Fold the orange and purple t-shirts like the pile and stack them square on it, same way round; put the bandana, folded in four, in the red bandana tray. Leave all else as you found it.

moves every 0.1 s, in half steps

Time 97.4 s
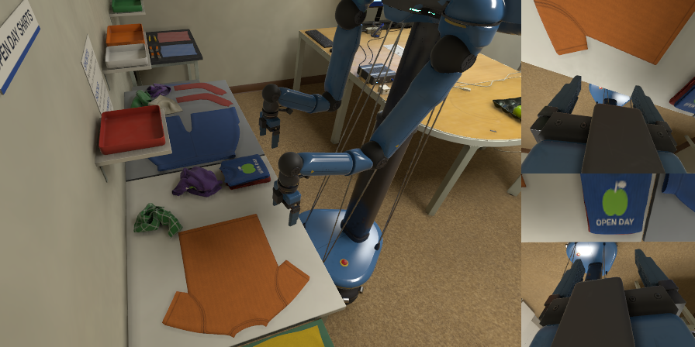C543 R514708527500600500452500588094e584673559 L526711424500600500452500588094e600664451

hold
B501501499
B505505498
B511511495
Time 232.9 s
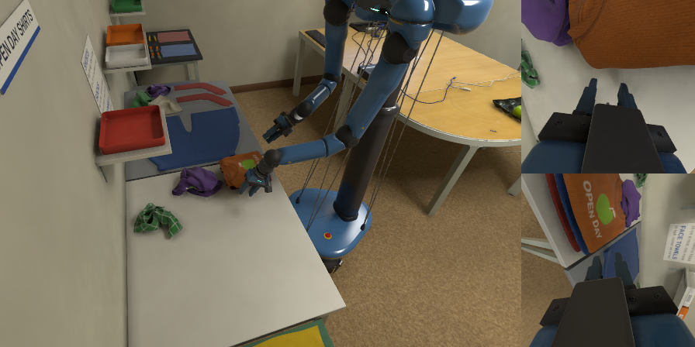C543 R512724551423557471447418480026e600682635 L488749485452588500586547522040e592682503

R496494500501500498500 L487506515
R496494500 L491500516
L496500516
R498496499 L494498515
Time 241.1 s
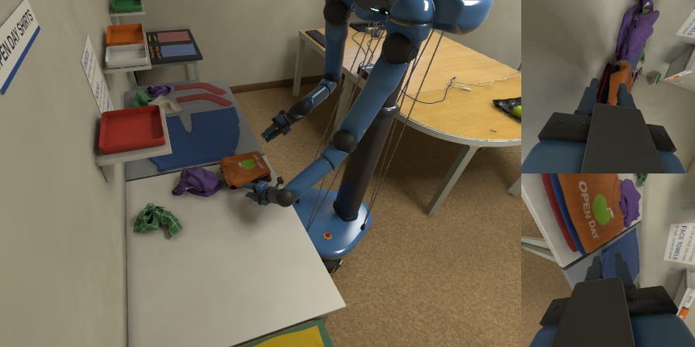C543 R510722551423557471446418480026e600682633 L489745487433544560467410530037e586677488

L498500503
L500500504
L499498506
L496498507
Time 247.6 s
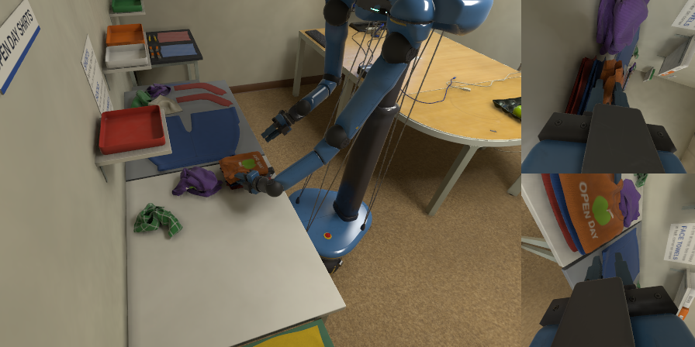C543 R510722551423557471446418480026e600682633 L480742503433538564473407526020e579675492

L504498493
L508500491
L512500484
L514500480
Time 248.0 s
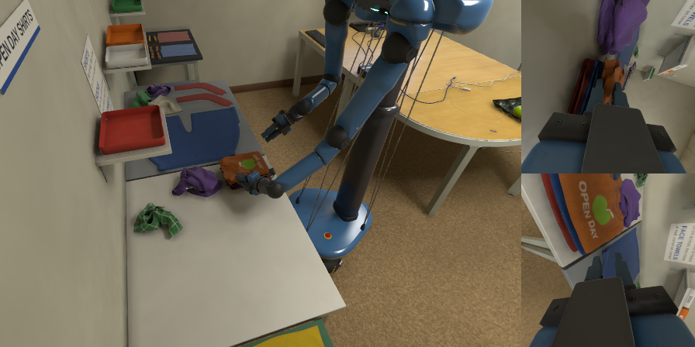C543 R510722551423557471446418480026e600682633 L481742501433538564473407526020e580675491

L515500478
L515498478
L516496475498498499500
L521494475497496496500
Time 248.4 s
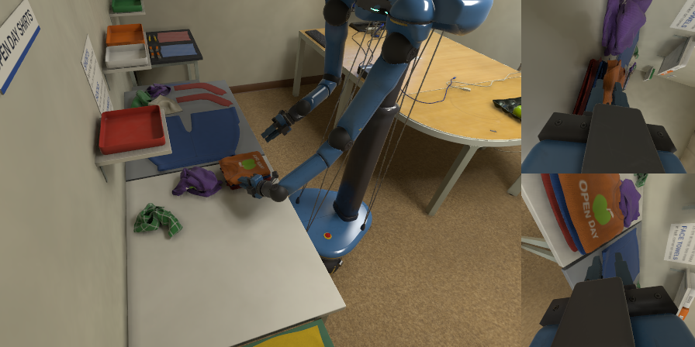C543 R510722551423557471446418479026e600682633 L484742495433538564472408526020e583676490

L522484473492490489500
L524474474487484483500
L522468478484480480500
L518466480484480480500
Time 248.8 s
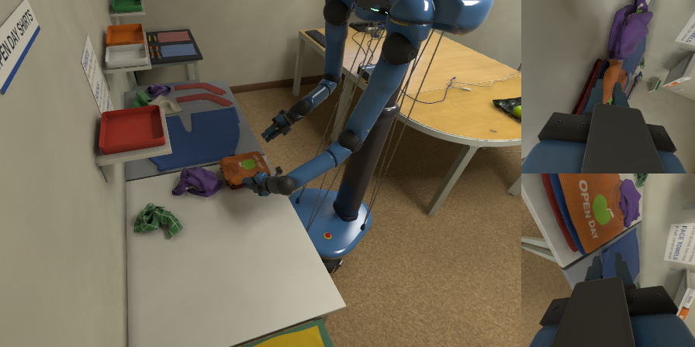C543 R510722551423557471446418480026e600682633 L489737490432551552459414530020e595682496

L513470482487484483500
L510478487491488488500
L504490493495492493500
L501496498
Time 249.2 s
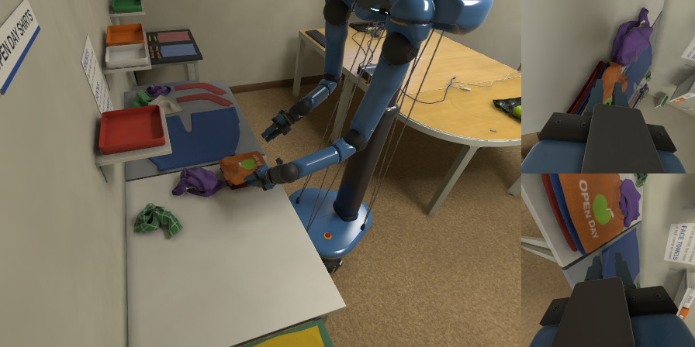C543 R510722551423557471446418480026e600682633 L491732487433562541447421532020e601683500

hold
hold
L500500500
B503504500
B508511500
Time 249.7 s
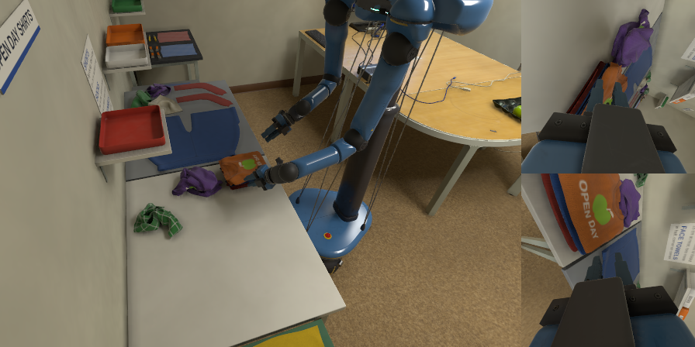C543 R510722551423557471446418480026e600682633 L491732486433562541447421532020e601683499

B515519500
B521526500
B526533500
B530539501
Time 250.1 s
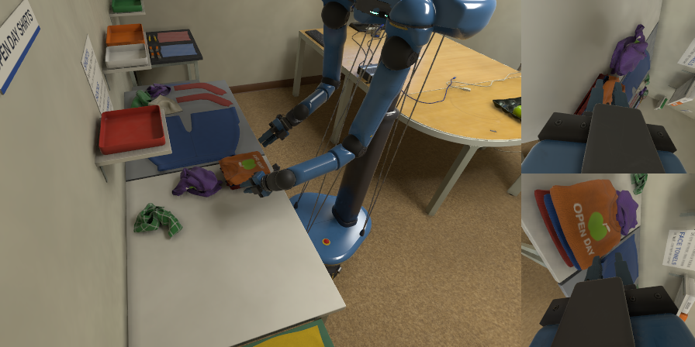C543 R505722538423557471447418480026e596682620 L487732474433562541447421532020e596683486

B533543501
B536546500
B537548500
B538549500
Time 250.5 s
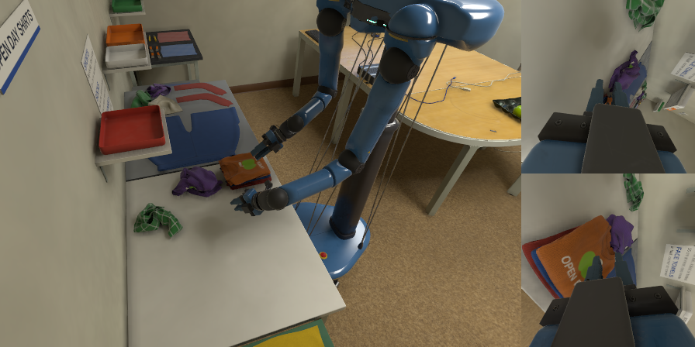C543 R497722513423557471447418480026e587682596 L478732449433562541447421532020e587683462

B538549501
B537548501
B535545501
B532541500
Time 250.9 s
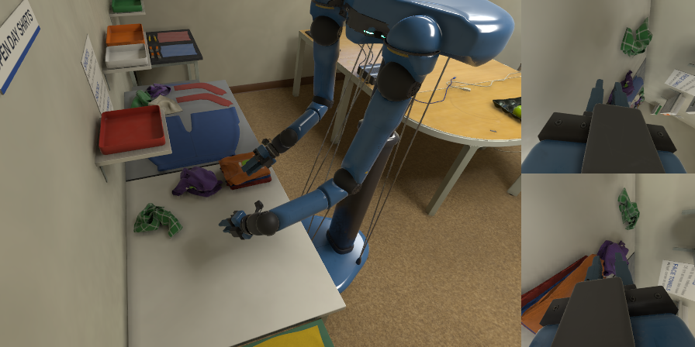C543 R488722487424557471446418479026e578682571 L469732423433562541447421532020e579683437

B528536500
B524531500
B519524500
B513517500
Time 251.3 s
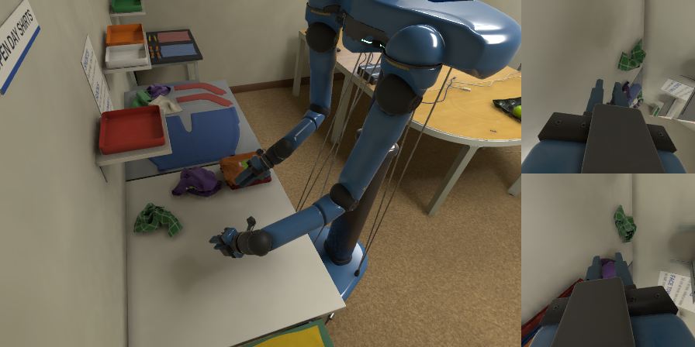C543 R482722471423557471446418479026e572682554 L463732406433562541447421532020e573683420

B507509500
hold
hold
hold
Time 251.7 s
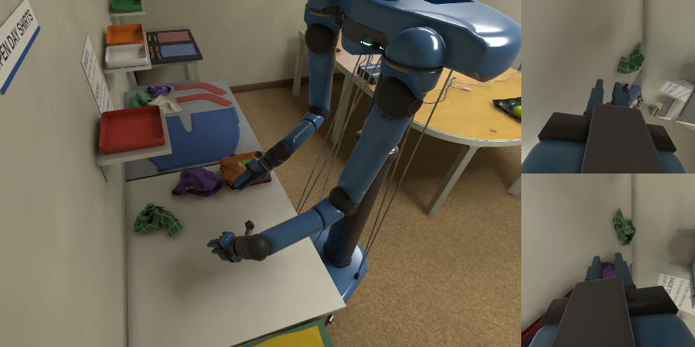C543 R481722468423557471446418479026e571682551 L463732404433562541447421532020e572683417

hold
hold
hold
R492500507504500497503 L504500505492504502520
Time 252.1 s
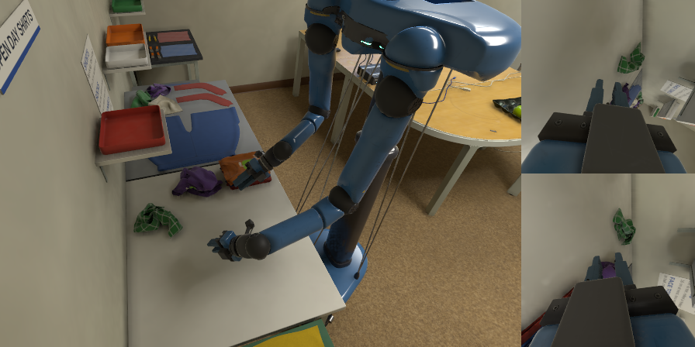C543 R481722468423557471446418479026e571682551 L463732404433562541447421532020e572683418

R484498521506498494500 L511496513484510505500
R476496530508498493500 L518492521478514506500
R471494534510496490500 L520490525475516509500
R466496536511496488500 L521492523473516508500
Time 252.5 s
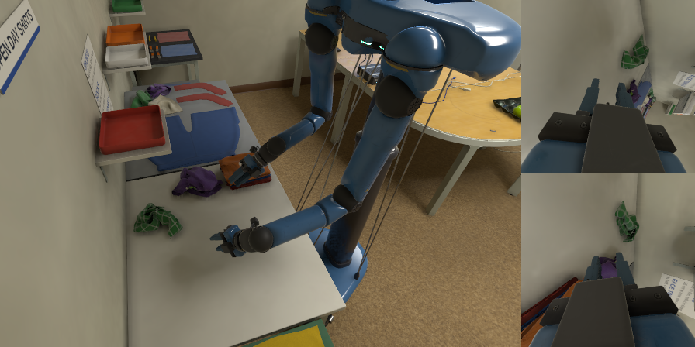C543 R476722474428563473442423473029e573682548 L466731408433565538455425549040e577685421

R463498537512496486500 L519492522473518508500
R463498537512496486500 L521490523471520507500
R461498537512496486500 L522490526472520505500
R459498541513494485500 L522488526474518506500
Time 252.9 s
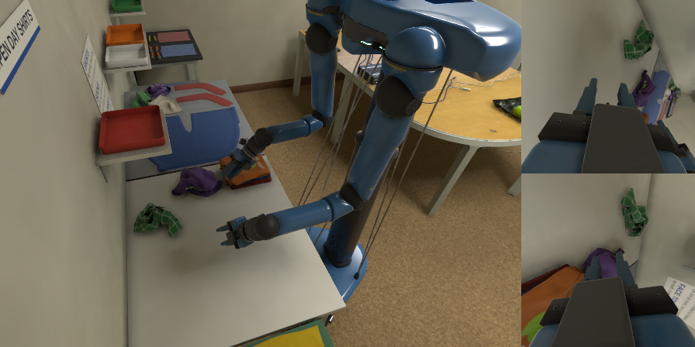C543 R468721482436573477436432465029e572684540 L471729413435569532467436569040e583686424

R456498542513494485500 L522486526475520504500
R454498541512494484500 L522486526473520503500
R454500541513494482500 L522486526473520503500
R452500540514494480500 L522486526474522501500
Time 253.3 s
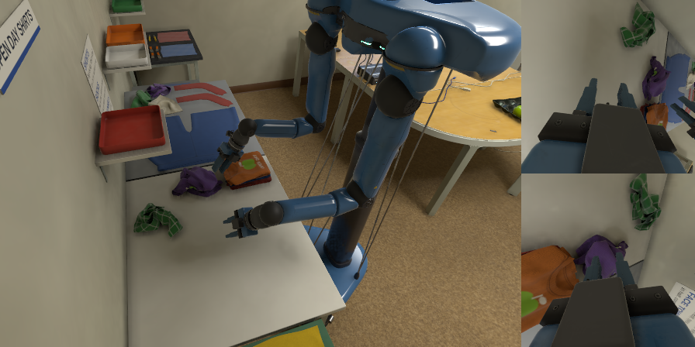C543 R458721492447582481430444456029e562686532 L476726419437573527480451585040e589686427

R451500541514494480500 L522482526475522500500
R449498542513494482500 L524482527475522500500
R449500542513492482500 L522482526475522500500
R448506544514492480500 L523482529475524500500
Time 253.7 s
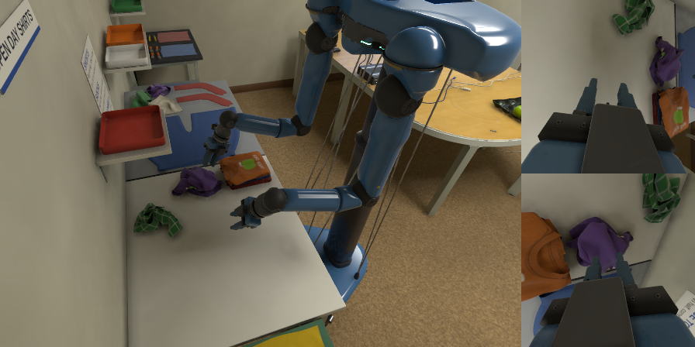C543 R447721501460591486425459447029e546685527 L481722425442578523496469595040e593686428

R446514543515490478500 L523480529474524497500
R444522542513488477500 L522478526475522495500
R441528543511486476500 L520476525475522495500
R440534542511486476500 L520476525475522495500
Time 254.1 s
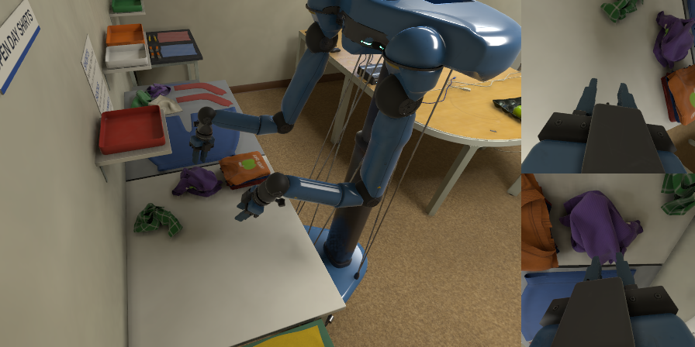C543 R435726510478597492425478437029e526681526 L486717431447583517512488599040e595686428

R442536541513486477500 L522474526478522494500
R450530536511488481500 L519478522481520494500
R462522527507490483500 L513484517484516496500
R480512514505494491500 L507490508
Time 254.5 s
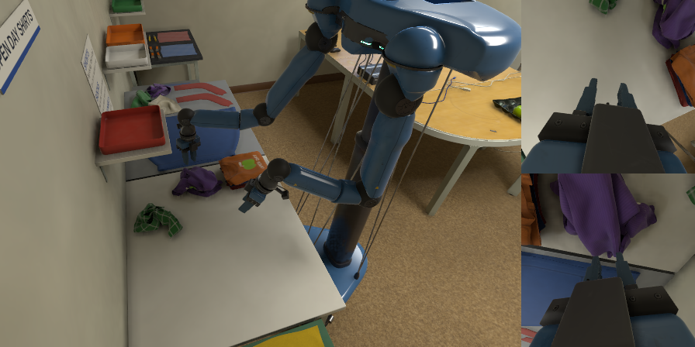C543 R423733518494600498429494429029e507671526 L490713435452587511527503596040e594686427

hold
hold
L502500501500500500500
hold
